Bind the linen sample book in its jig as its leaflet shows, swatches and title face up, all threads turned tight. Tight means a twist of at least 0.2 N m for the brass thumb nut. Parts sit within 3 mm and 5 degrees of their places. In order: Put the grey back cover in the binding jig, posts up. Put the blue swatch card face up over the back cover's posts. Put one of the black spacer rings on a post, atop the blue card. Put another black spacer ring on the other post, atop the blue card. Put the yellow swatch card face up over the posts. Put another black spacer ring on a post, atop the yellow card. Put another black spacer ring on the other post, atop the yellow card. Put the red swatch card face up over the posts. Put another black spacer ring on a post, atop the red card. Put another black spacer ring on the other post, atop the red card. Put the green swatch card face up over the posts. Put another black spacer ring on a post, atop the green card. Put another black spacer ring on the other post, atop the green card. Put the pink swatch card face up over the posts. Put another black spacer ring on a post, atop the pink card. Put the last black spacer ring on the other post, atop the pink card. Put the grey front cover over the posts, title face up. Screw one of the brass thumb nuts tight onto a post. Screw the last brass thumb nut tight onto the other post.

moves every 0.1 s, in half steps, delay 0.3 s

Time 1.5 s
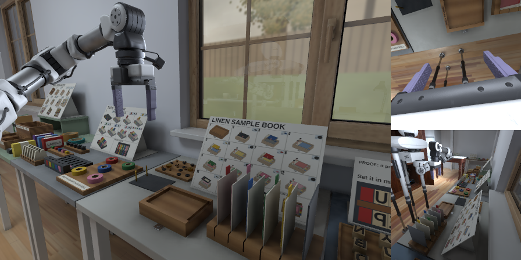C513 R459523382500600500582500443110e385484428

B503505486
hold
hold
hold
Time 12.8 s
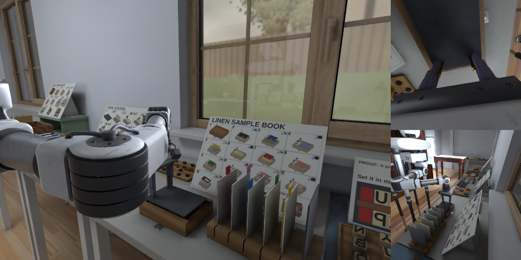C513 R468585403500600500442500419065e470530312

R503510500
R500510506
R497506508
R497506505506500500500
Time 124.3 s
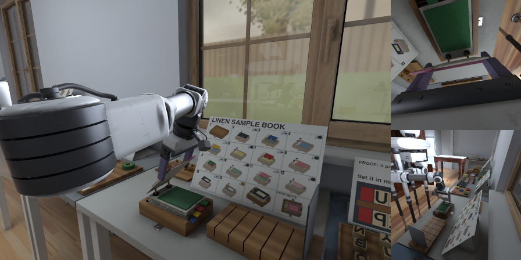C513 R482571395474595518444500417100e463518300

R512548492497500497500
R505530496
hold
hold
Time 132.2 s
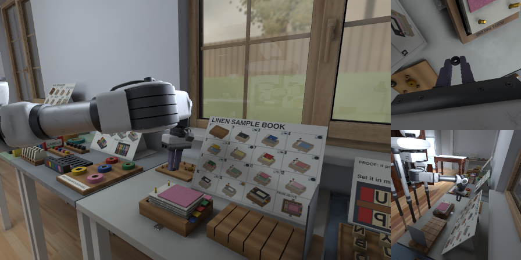C513 R475579425482598491434481428018e476513337

R501496465
R501500489500498503500
R500500500
hold
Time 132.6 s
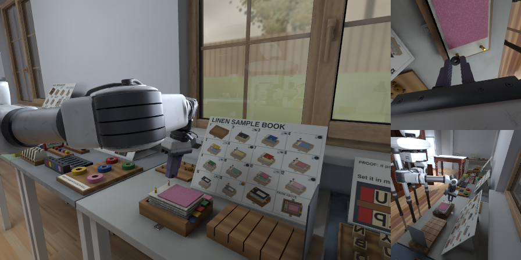C513 R475577408477597495444482419018e473514322

R500500500
R491508505499500498500
R484516512
R485518510
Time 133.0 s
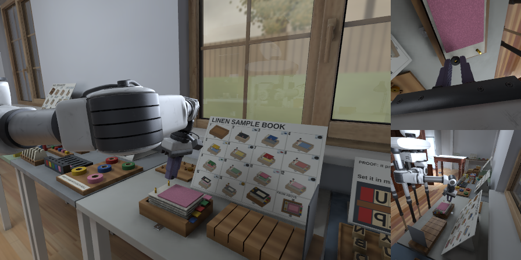C513 R475577408476597495444481419018e473514322

R494516502
R500516500
R500518500
R500516500
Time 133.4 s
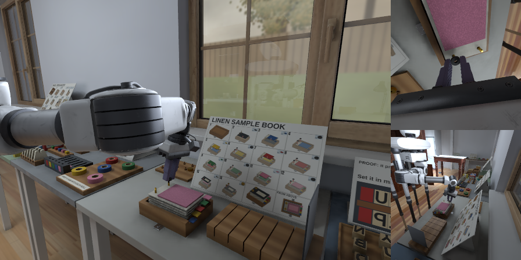C513 R473580410477597494444481419018e473516324

R500510500500500500510
R500504500500500500506
R500504500
hold
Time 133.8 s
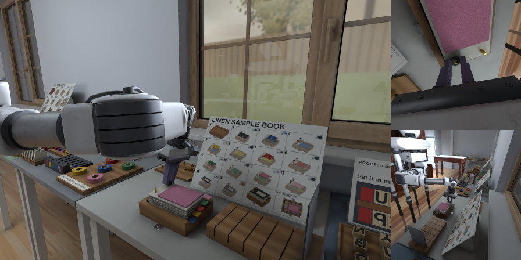C513 R473583410476597494444481419018e473517324

R501504502
hold
hold
hold
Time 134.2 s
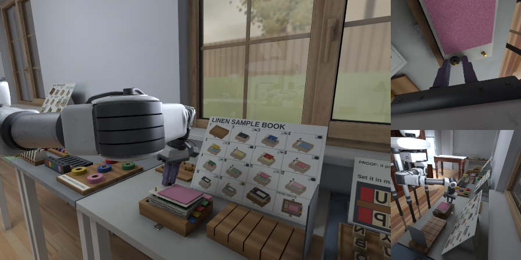C513 R473584410476597494444481419024e474517324

hold
hold
R500478506502498499500
R499456517502494499500
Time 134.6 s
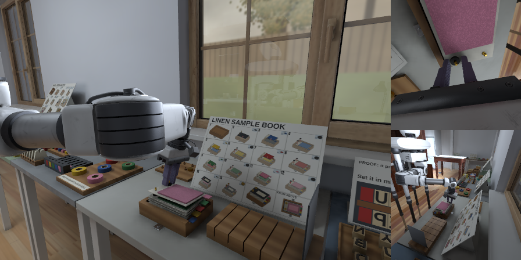C513 R473584410477597494444481419024e474517324

R498454549505484493500
R495470583508472491500
R499488603509464489500
R504496610509462489500
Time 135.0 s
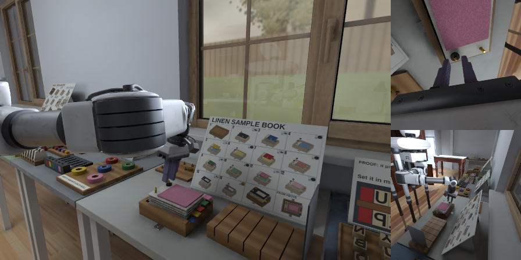C513 R473578412478597494446483418024e474514327

R509504608511462488500
R514508609511462488500
R520516609510464487500
R524520608508464485500
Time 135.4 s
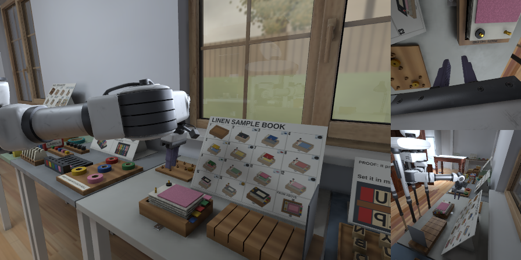C513 R473575433486599496467492406024e477514347

R529522602507462486500
R534522592507462486500
R539524580507462486500
R546524566507462486500
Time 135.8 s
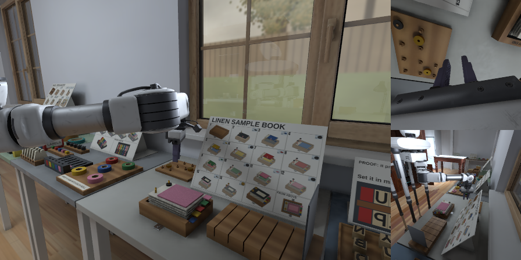C513 R477579456496600499493499400024e475516367

R553524549505462485500
R558524537505464485500
R562524526504464483500
R563522515503466485500
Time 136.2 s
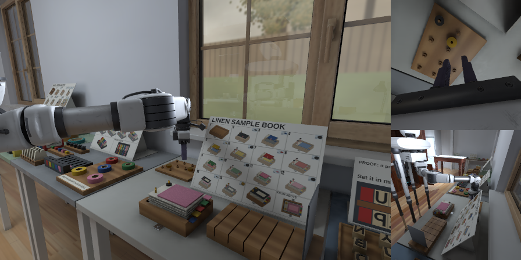C513 R485583471504600503520502402024e471519380

R555518506502472487500
R543512500502480490500
R523506499500488494500
R509502498
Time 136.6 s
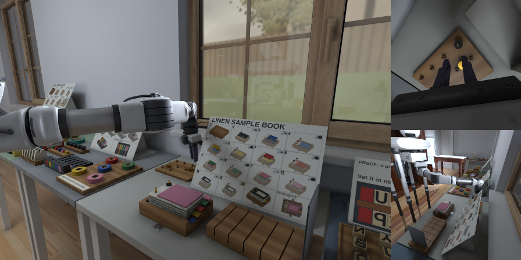C513 R498588476513599507546501411024e470522383

hold
hold
R501514502
R503526500
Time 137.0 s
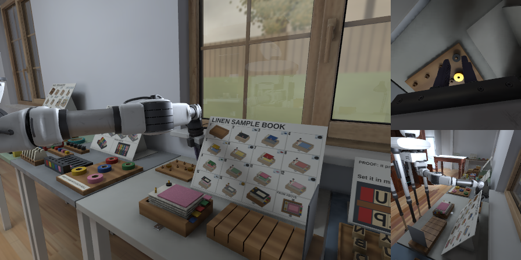C513 R501589476515599508551500414024e470522383

R503532500
R504524502
R503516503
R501508502
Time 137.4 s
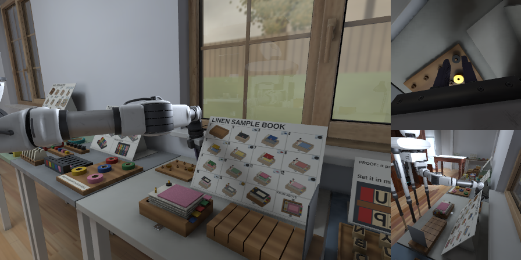C513 R502592476515599508550500414024e470524383

R500504500
hold
R500502500500500500490
hold
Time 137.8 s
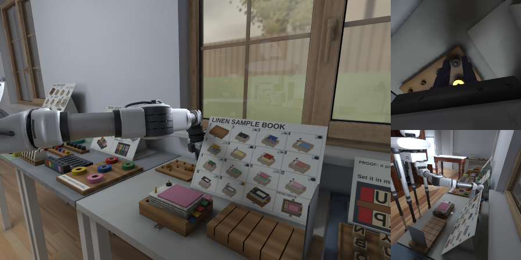C513 R502595476515599508550500414024e470526384

hold
hold
hold
hold
hold
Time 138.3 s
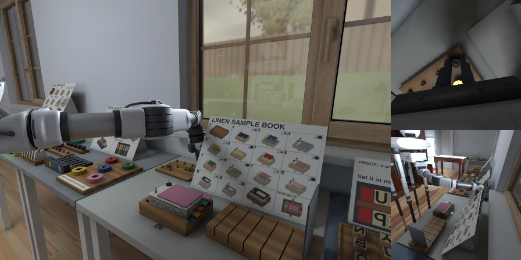C513 R502596476515599508551500414018e470526384

hold
R500490500
R500480500
R493466501500502500500
R483458502500508500500
R459452495500518500500
R439452481500528500500
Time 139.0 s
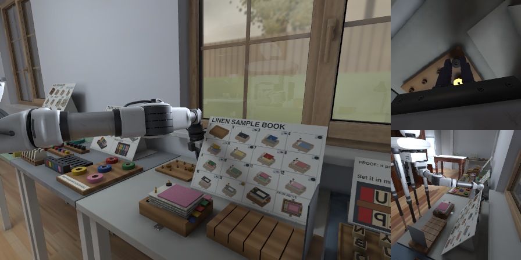C513 R502592476515599508550500413018e470524384

R434456457500534500500
R441462432500538503500
R450470411500538503500
R455474402498538501500
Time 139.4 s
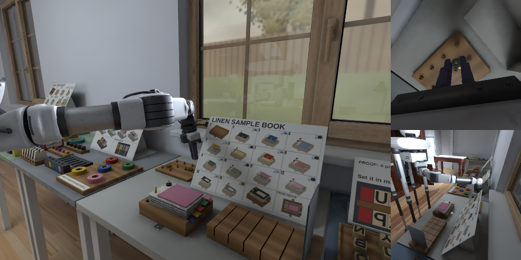C513 R491582472517598506534500406018e472516378

R458478396498538501500
R461480393498538501500
R466482392498536501500
R467484391498536501500e500484408
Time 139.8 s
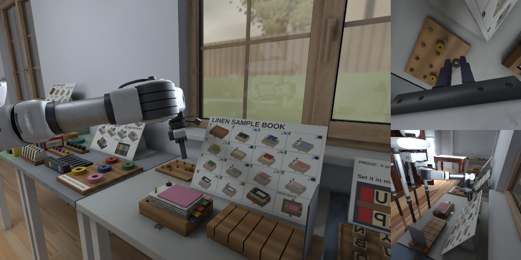C513 R482577453518598502508500400018e475510362

R469488390498536501500
R470494389500538503500
R473500389498538501500
R475506387498538501500
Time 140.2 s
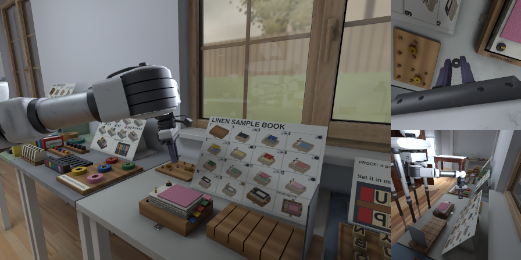C513 R475573431518598497482501402018e475505343

R479512392498536501500
R482516399500534503500
R487518417498528501500
R492516438498522501500
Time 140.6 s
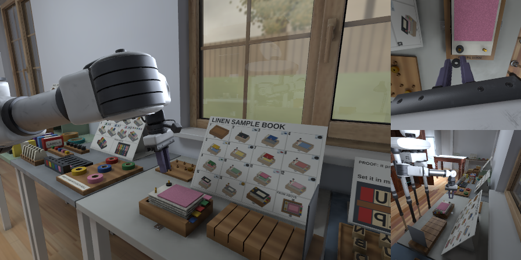C513 R469574406516598493454501411018e471503323

R497510466
R500504487500504500500
hold
hold
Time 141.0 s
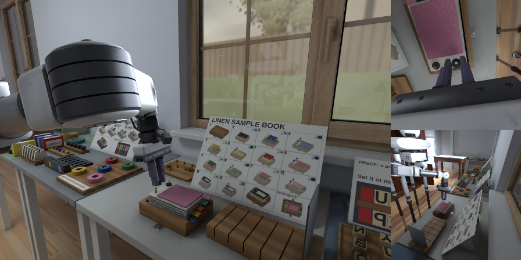C513 R468577395514599490444500417018e467503312

R492508507
R486514515
R488518513
R495516507
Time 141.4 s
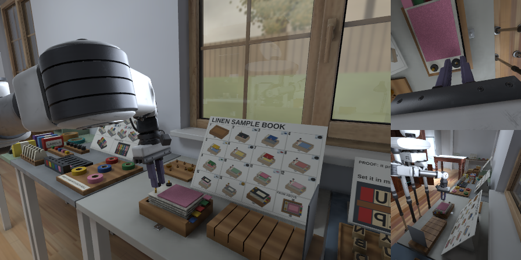C513 R467577396515598490443500418018e467503312

R500518500
R500518500
R500514500
R500510500500500500510
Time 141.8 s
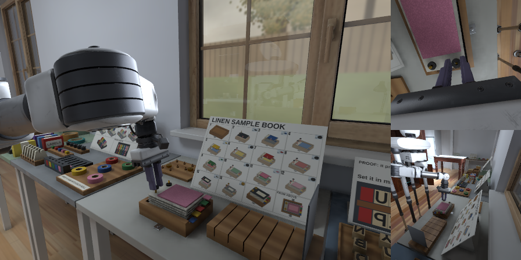C513 R466581397515598490443500418018e468505314

R500506500500500500506
R500504500
hold
hold
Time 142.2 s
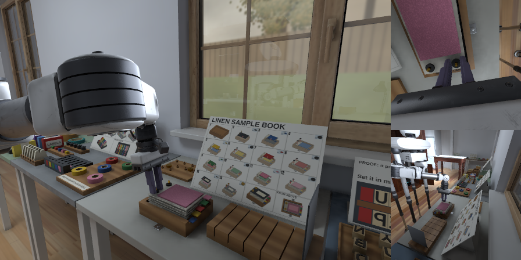C513 R466583397515598490443500418018e469506315

hold
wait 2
R506478495500504500504
R515458487503510500500
R536458472508520501500
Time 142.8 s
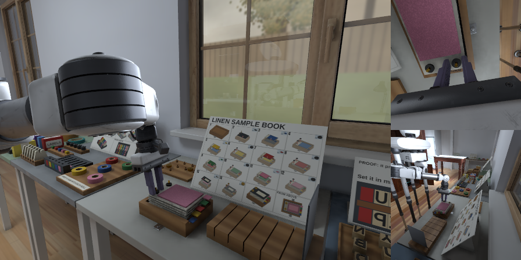C513 R466584397515598490443500418024e469506315

R554474459514530501500
R565482450515536503500
R566482448515538503500
R568480450515538503500
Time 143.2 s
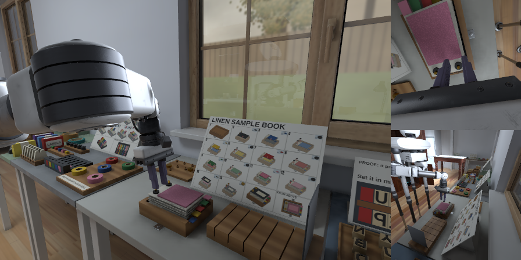C513 R473576392513599494433504426028e464504306

R568480450517538501500
R569480449517536501500e464520449
R568480447517536501500e467522455
R566482448515538503500
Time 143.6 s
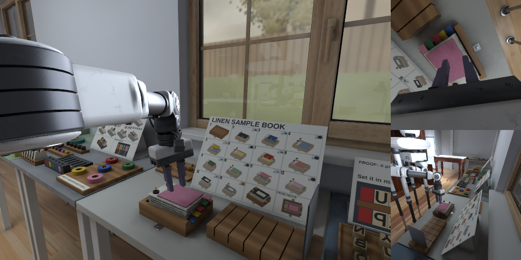C513 R488572380510599503414511450028e456506293

R568480450515538503500
R568480450515536503500
R569480449515536503500
R568480450517538501500
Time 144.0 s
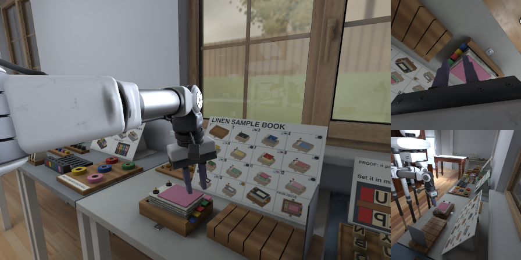C513 R500568371510599511405513473028e450510285

R569480449517538501500
R569480449517538501500
R569480449515536503500
R569480449515536503500
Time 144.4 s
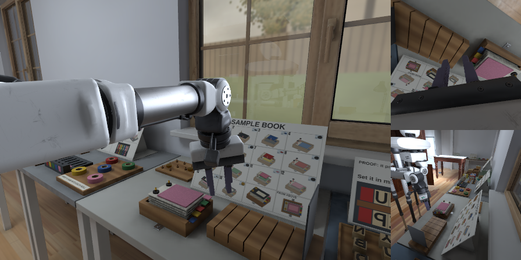C513 R515564361513597520401513501028e446512281

R569480449515538503500
R569480449517538501500
R569480449517536501500
R568480450515536503500
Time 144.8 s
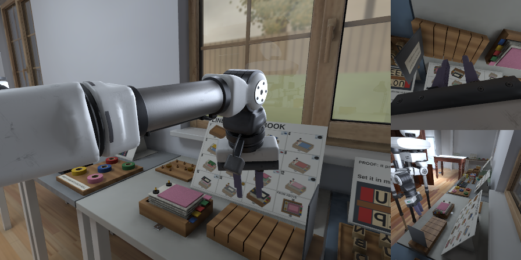C513 R529560350516595527404509528028e446514281

R565480452514536501500
R556484460511530501500
R541488470508520501500
R521494485504512499500
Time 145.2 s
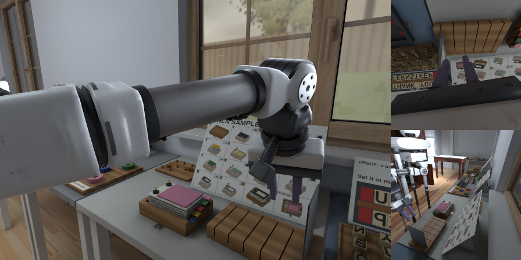C513 R544556338523592533417502555028e448515282

hold
hold
R505516506498500501495
R508532512500500503490
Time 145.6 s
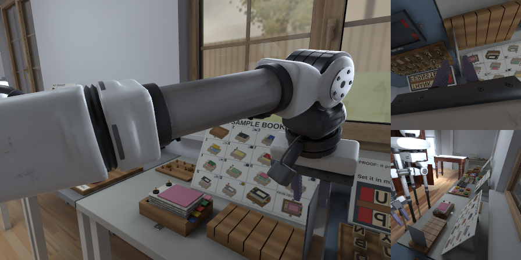C513 R548555336526591534421500561028e449515283

R510538515
R508532512500500500485
R505522506
R504512505
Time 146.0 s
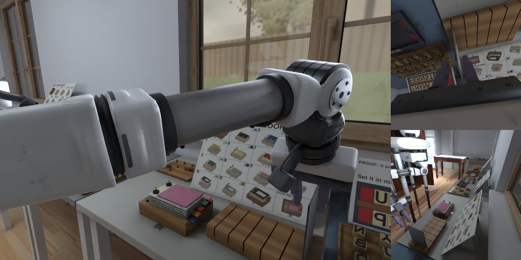C513 R549560338525591533421499561019e451518285

hold
hold
R500500500500500500487
hold
